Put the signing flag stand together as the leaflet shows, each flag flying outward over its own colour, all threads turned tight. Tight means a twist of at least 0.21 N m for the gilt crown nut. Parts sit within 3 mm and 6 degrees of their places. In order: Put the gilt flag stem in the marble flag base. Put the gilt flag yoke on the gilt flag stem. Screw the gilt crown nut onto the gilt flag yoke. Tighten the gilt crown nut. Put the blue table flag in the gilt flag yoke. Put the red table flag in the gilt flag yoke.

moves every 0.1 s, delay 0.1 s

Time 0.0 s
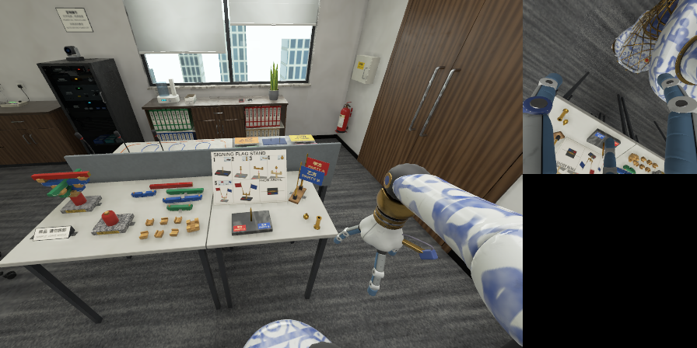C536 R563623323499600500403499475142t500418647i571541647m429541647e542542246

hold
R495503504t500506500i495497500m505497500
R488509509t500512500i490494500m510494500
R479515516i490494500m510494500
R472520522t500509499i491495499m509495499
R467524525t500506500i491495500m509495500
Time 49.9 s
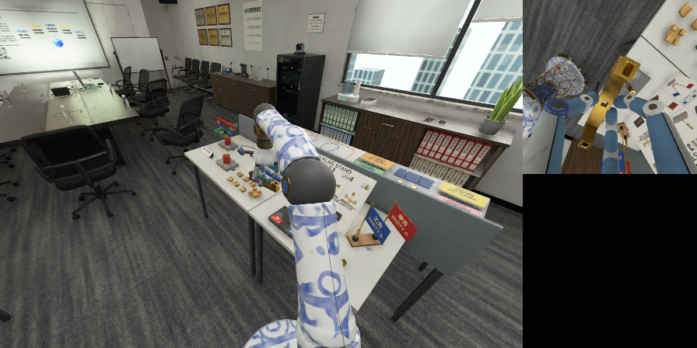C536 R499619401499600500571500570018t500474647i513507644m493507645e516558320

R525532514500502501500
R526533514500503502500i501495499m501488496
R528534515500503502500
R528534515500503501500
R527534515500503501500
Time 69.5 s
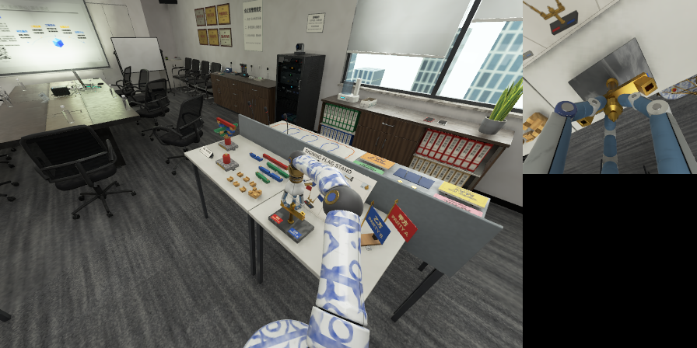C536 R531669420499600501465500407022t500486646i518511646m482511646e546591340

R500503500
R500503500
R500503500
hold
R500501500
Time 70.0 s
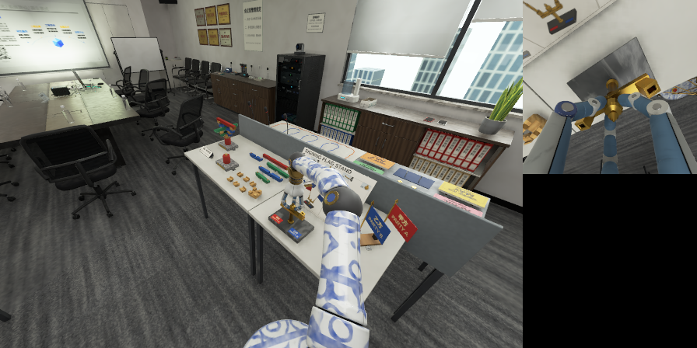C536 R531671420499600500464500407022t500486646i518511646m482511646e546592341

hold
Rt501507497i486492493m514495494
hold
hold
R501500499500514500500
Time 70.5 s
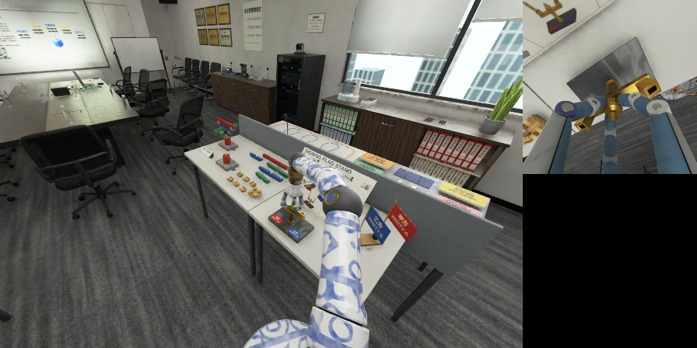C536 R531671420499600500464500407022t500486646i519511646m483511646e546592341

R501499499501529500500
R501499499501543500500t501508497i484492493
R502500498501552500500e497494498
R502499498502557500500
R501499497502558500500
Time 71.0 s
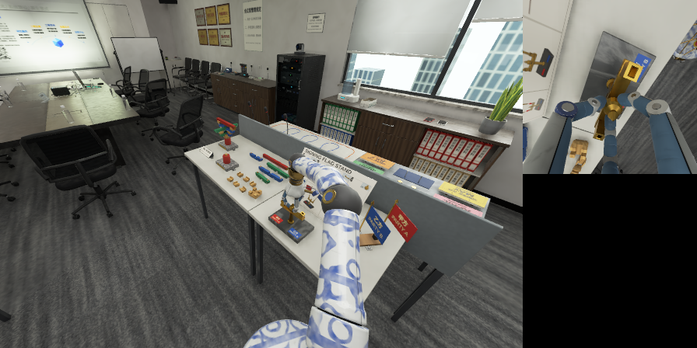C536 R532671419500600501412500453022t500486646i519510646m483512646e545590340

R500499496501558500500
R499498497501558500500t501508497i484494493m513493494
R499498497502557500500t501508496i483495492
R498498497502558500500
R498499498502558501500t501508496m513491493e492496499
